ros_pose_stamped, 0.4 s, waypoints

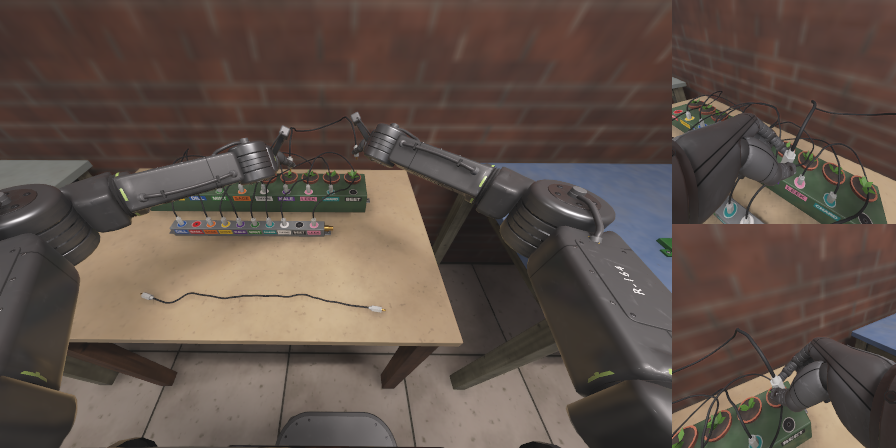R 743 -55 1062, 51 56 -65, 74 -67 1, 3, tips 12 28 104, 13 50 105, 5 38 52, -9 36 47, -18 35 43. L 684 129 1058, 54 -53 -65, -70 -71 0, 2, tips 11 -31 104, 14 -52 105, 6 -38 53, -8 -36 47, -18 -35 43. Base. Camera 134 1 1408, 68 0 -73, 1 -100 0
right_pose: {position: {x: 0.7427, y: -0.0555, z: 1.0617}, orientation: {x: -0.829, y: -0.370, z: -0.384, w: 0.168}}
right_gripper: {position: 0.0032}
right_thumb: {thumb_x: 0.0122, thumb_y: 0.0283, thumb_z: 0.1041}
right_index: {index_x: 0.0132, index_y: 0.0502, index_z: 0.1048}
right_middle: {middle_x: 0.0055, middle_y: 0.0380, middle_z: 0.0524}
right_ring: {ring_x: -0.0089, ring_y: 0.0362, ring_z: 0.0470}
right_little: {little_x: -0.0184, little_y: 0.0353, little_z: 0.0429}
left_pose: {position: {x: 0.6838, y: 0.1289, z: 1.0583}, orientation: {x: 0.840, y: -0.346, z: 0.387, w: 0.158}}
left_gripper: {position: 0.0017}
left_thumb: {thumb_x: 0.0110, thumb_y: -0.0305, thumb_z: 0.1042}
left_index: {index_x: 0.0136, index_y: -0.0518, index_z: 0.1050}
left_middle: {middle_x: 0.0056, middle_y: -0.0379, middle_z: 0.0525}
left_ring: {ring_x: -0.0085, ring_y: -0.0360, ring_z: 0.0467}
left_little: {little_x: -0.0183, little_y: -0.0352, little_z: 0.0430}
base: {forward: 0.0000, left: 0.0000, turn_left: 0.000}

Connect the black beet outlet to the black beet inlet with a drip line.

right_pose: {position: {x: 0.7685, y: -0.0583, z: 0.9737}, orientation: {x: -0.800, y: -0.364, z: -0.443, w: 0.177}}
right_gripper: {position: 0.0000}
right_thumb: {thumb_x: 0.0131, thumb_y: 0.0444, thumb_z: 0.0981}
right_index: {index_x: 0.0164, index_y: 0.0351, index_z: 0.0987}
right_middle: {middle_x: 0.0054, middle_y: 0.0373, middle_z: 0.0532}
right_ring: {ring_x: -0.0091, ring_y: 0.0364, ring_z: 0.0466}
right_little: {little_x: -0.0180, little_y: 0.0353, little_z: 0.0431}
left_pose: {position: {x: 0.6596, y: 0.1250, z: 0.9479}, orientation: {x: 0.863, y: -0.222, z: 0.437, w: 0.126}}
left_gripper: {position: 0.0000}
left_thumb: {thumb_x: 0.0140, thumb_y: -0.0405, thumb_z: 0.1012}
left_index: {index_x: 0.0141, index_y: -0.0421, index_z: 0.1018}
left_middle: {middle_x: 0.0056, middle_y: -0.0380, middle_z: 0.0525}
left_ring: {ring_x: -0.0089, ring_y: -0.0354, ring_z: 0.0469}
left_little: {little_x: -0.0178, little_y: -0.0344, little_z: 0.0427}
base: {forward: -0.0001, left: 0.0002, turn_left: 0.000}
